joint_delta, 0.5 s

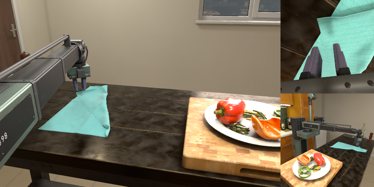R joints -15 219 215 1 -91 -27, 854 213 56, -2 1 -100, 67 -74 -2, 26. Torso joints 709. Base. Camera -111 -317 453, 90 22 -38, 24 -97 -1

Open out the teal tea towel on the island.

T460 B500500500
